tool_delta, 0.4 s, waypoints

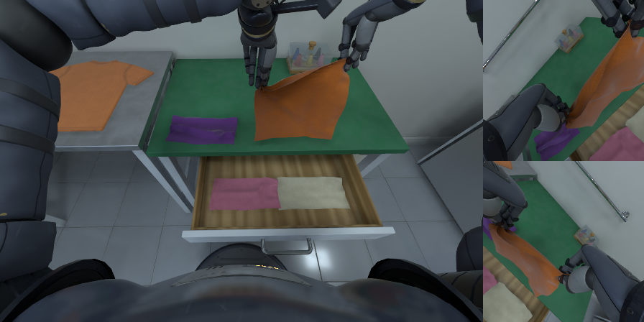R 237 229 407, 3 99 -14, -23 14 96, 0, tips 12 44 123, 21 49 125, 6 51 126, -13 47 122, -27 49 109. L 51 272 403, -3 99 -13, -20 -14 -97, 0, tips 19 -50 119, 22 -56 127, 5 -39 121, -12 -47 122, -28 -83 110. Base. Head 0 57. Camera 1264, 0 84 54, 100 0 0

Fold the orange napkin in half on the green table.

R498514514500500500500t508536478i497477488m499487492r500500500l499501500 L496490509499500500500t502477485i497531485m500502498r500500500 B500500500
